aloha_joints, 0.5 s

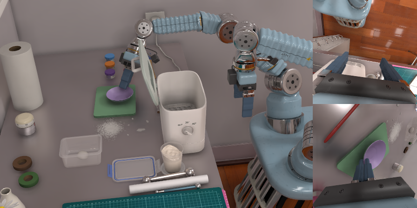R joints -23 40 -28 55 27 64 18, 706 -106 789, 42 45 -79, 28 76 58, 5. L joints -23 -6 -3 85 -20 107 15, 349 258 908, 0 0 -100, 0 100 0, 94. Torso joints 245. Camera 668 1432 1719, -4 -83 -55, -99 9 -6
[-0.394, -0.106, -0.046, 1.491, -0.348, 1.862, 0.266, 1.00, -0.399, 0.702, -0.483, 0.959, 0.469, 1.110, 0.316, 0.05, 0.245]

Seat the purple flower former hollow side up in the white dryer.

[-0.394, -0.106, -0.046, 1.491, -0.348, 1.862, 0.266, 1.00, -0.499, 0.614, -0.495, 0.835, 0.416, 1.378, 0.415, 0.05, 0.246]
